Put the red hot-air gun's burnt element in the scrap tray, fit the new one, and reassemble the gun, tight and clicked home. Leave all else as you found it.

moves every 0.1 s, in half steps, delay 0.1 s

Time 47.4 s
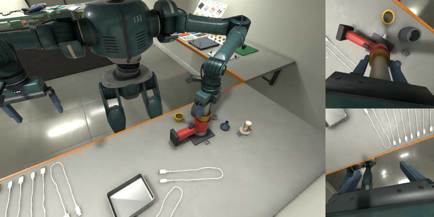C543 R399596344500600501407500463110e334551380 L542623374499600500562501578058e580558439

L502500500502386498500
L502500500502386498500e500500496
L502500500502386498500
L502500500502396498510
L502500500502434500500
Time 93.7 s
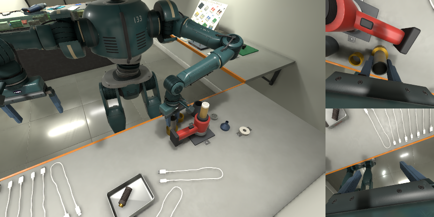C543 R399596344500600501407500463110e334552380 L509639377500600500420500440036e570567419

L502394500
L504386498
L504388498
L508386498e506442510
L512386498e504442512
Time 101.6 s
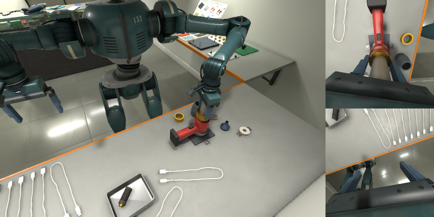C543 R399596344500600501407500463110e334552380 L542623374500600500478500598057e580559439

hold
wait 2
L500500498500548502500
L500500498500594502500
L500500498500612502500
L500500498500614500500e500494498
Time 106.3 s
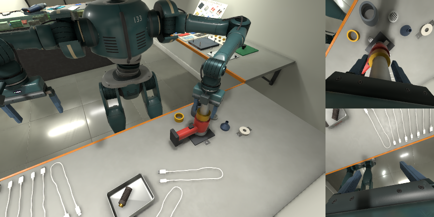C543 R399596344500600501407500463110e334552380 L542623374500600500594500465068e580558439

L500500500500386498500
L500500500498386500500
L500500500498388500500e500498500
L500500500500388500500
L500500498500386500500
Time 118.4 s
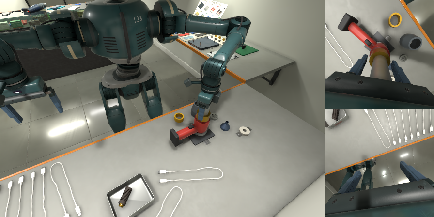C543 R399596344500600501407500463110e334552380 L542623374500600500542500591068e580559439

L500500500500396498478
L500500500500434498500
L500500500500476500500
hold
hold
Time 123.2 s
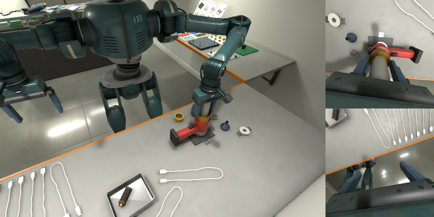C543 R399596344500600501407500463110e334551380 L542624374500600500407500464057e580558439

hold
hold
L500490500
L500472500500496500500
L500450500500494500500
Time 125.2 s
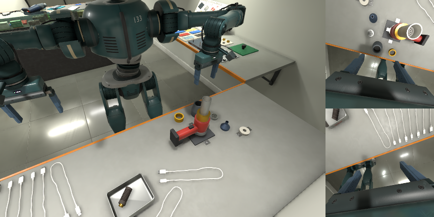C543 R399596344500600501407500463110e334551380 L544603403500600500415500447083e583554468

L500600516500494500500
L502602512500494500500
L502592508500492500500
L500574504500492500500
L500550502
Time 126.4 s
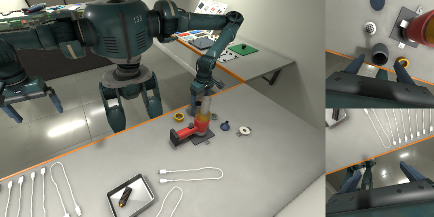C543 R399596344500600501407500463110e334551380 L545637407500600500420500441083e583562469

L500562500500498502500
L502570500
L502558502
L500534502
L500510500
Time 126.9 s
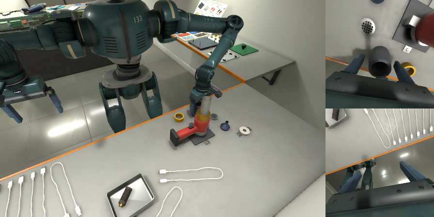C543 R399596344500600501407500463110e334551380 L545652408499600500420500440083e583566465

hold
L500498500500500500472
hold
L500500500
hold
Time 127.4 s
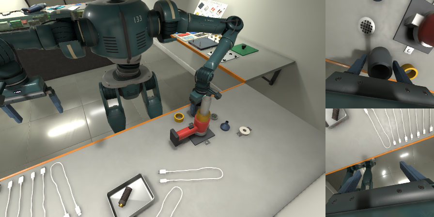C543 R399596344500600501407500463110e334551380 L545652408499600500420500440066e583566465

hold
hold
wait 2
L500470500
L500436498
L500410496e502470522
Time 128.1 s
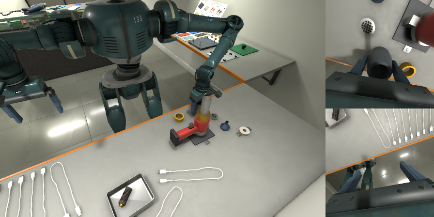C543 R399596344500600501407500463110e334551380 L545645407499600500420499440065e583564468

L498398496e500470518
L498394492e502472514
L500392490
L500392486
L498394480
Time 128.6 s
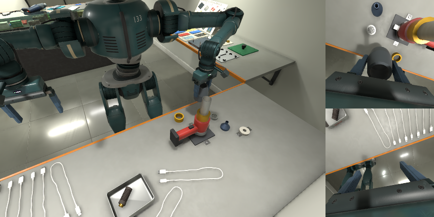C543 R399596344500600501407500463110e334551380 L545619406500600500420499440065e583558471

L498394470
L498396462
L496404450e496460440
L494416436e492454430
L494440416
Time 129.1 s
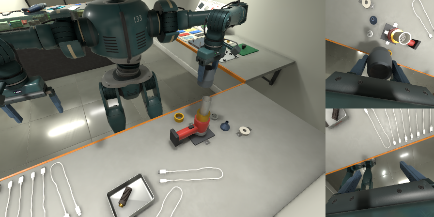C543 R399596344500600501407500463110e334551380 L544589394499600500420500440065e583547457

L494474404
L494514412498500498500
L494546430
L498566462
L500572488
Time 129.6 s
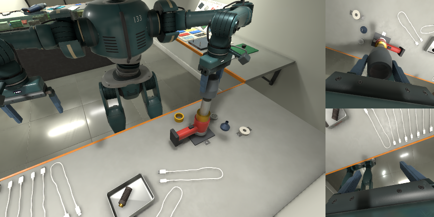C543 R399596344500600501407500463110e334551380 L542593374500600500420500440065e579547439

L502574500
L500572502
L500566502
L500552500
L500530500
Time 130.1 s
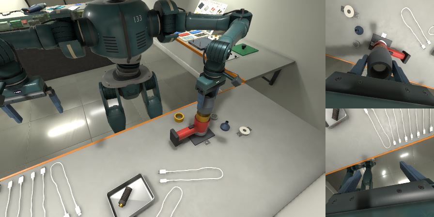C543 R399596344500600501407500463110e334551380 L542610374500600500420500440065e580553440

L500512500e500498500
hold
hold
hold
L500506500
L500510502
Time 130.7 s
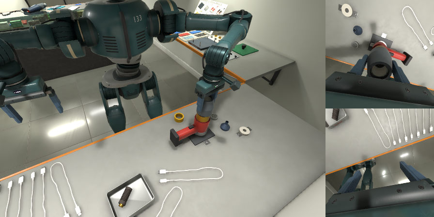C543 R399596344500600501407500463110e334551380 L542613374500600499420500440065e580554440

L500512502
L500510500
L500508500
hold
hold
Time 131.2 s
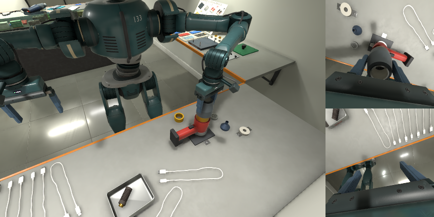C543 R399596344500600501407500463110e334551380 L542616374500600500420500440065e580555440

hold
L498520500
L498540500
L500538500
L500524500
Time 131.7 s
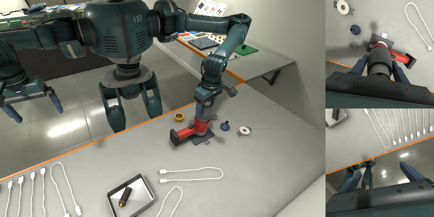C543 R399596344500600501407500463110e334551380 L542622374500600500420500440065e580557439

L500510500500500500500
hold
hold
L500504500502500500512
hold
hold
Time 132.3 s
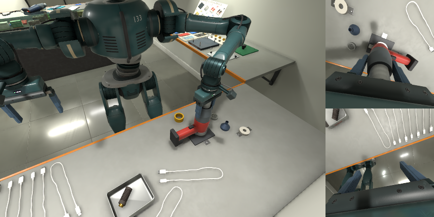C543 R399596344500600501407500463110e334551380 L542623374500600500420500440065e580558439

hold
L502494500
L500474500
L500452500500500500466
L500440500
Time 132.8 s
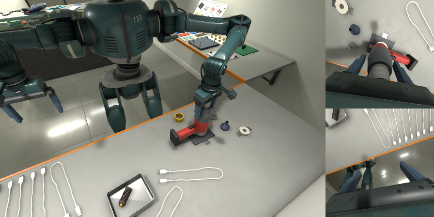C543 R399596344500600501407500463110e334551380 L542621374500600500420500440077e580557439

L500442500
hold
L500500500
L500516500
L500518500
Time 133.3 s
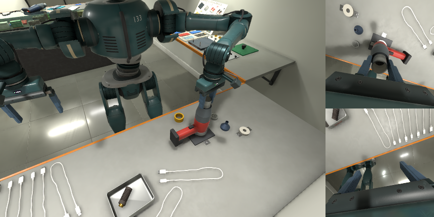C543 R399596344500600501407500463110e334551380 L542611374500600500420500440043e580554439

L500522500
L500528500
hold
hold
L500504502e500496500
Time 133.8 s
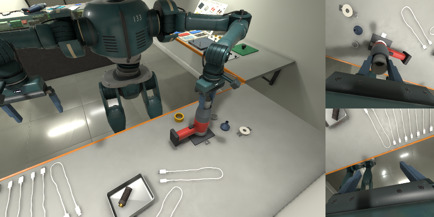C543 R399596345500600500407500463110e334551380 L542611374500600499420500440042e580554440

L500480500e500482502
L500450500500500500500
L496430504500500500523
L480436520500500500500
L462454538
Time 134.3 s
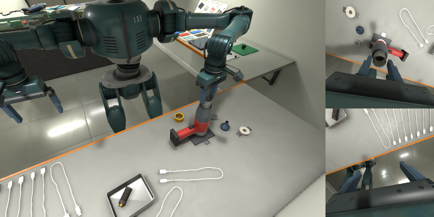C543 R399596344500600501407500463110e334551380 L542602374500600500420500440047e580550440

L446486554
L436518566
L442552562
L452574550
L462590538e504528498
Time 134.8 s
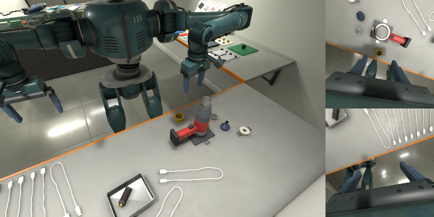C543 R399596344500600501407500463110e334551380 L526604390500600500420500440066e581551443

L470598532
L478600522
L484602516
L490604512
L494602508
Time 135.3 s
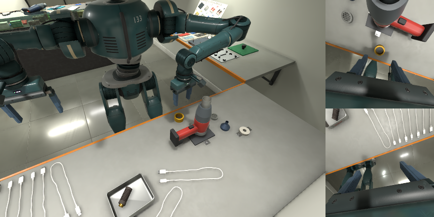C543 R399595344500600501407500463110e334551380 L520632397500600501420500440066e580563439

L496586504e492536488
L498568504e494526492
L500538502
L502514500
hold
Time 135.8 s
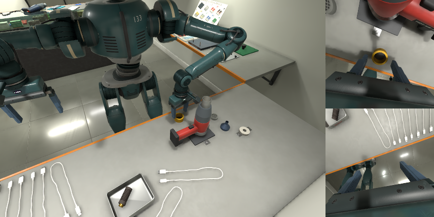C543 R399596344500600501407500463110e334551380 L519649397500600501420500440066e578570437

hold
hold
L500516500
L500532500
L500536502
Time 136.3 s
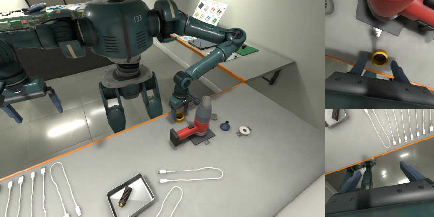C543 R399596344500600501407500463110e334551380 L519653397500600501420500440066e578571437

L500530500
L500516500
hold
L500500500
L500500500498500500472
hold
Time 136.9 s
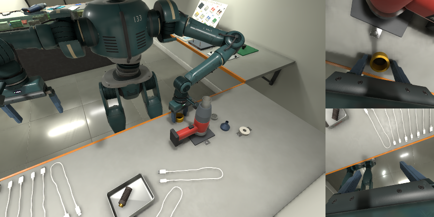C543 R399596344500600501407500463110e334551380 L519657397500600500420500440066e577573437

hold
hold
hold
hold
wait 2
L500470500
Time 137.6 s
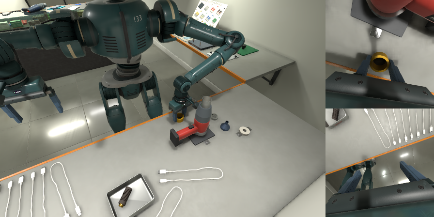C543 R399596344500600501407500463110e334551380 L519657397500600500420500440048e577573437

L500438500
L500410498
L502398496
L504392492e508446508
L508394492e504442506
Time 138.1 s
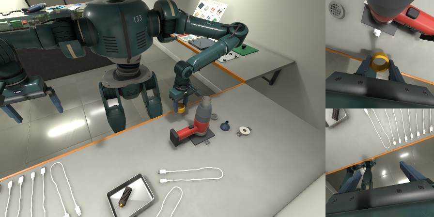C543 R399596344500600501407500463110e334551380 L520633397500600499420499440048e580562440

L510392488
L512394486502500500500
L518394480
L524396474
L534404464
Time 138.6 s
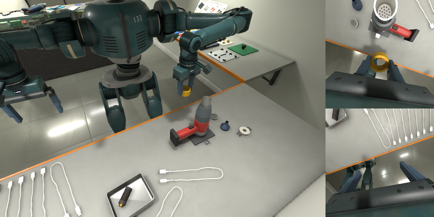C543 R399596344500600501407500463110e334551380 L524604392500600500420500440048e581550443

L544414454
L556440442
L564472434e494490486
L560514438e496502486
L550544450e498512488
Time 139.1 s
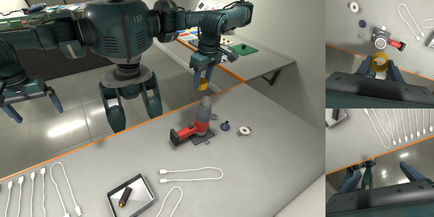C543 R399596344500600501407500463110e334551380 L539592377499600501420500440048e579546441

L528548474e500520492
L510534492e502514500
L500518500
L500508500
L500504500
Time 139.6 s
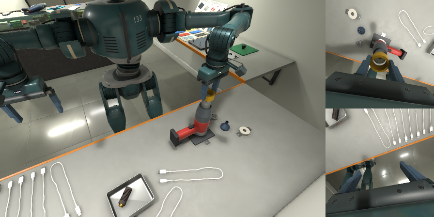C543 R399596344500600501407500463110e334551380 L542599374500600500420500440048e580549440

hold
hold
hold
L500504498512500504500
L500510496520500508500
L500508498516500506500
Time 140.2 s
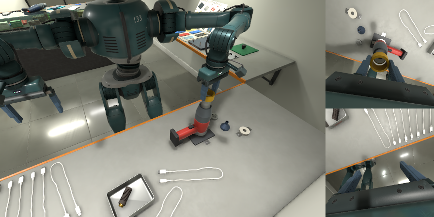C543 R399595344500600501407500463110e334551380 L542600374498600506420502440048e579549437

L498504504
L498502506498500498500
L500504502494500498500
L498504502490500496500
L498504502484500494500
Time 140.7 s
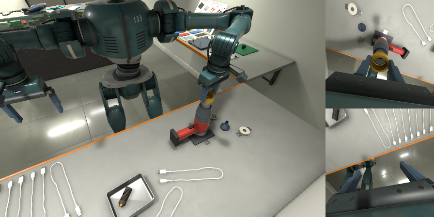C543 R399596344500600501407500463110e334551380 L542602374497600508420503440048e579549437

L498502500488500496500
hold
hold
L500522500
L500542500
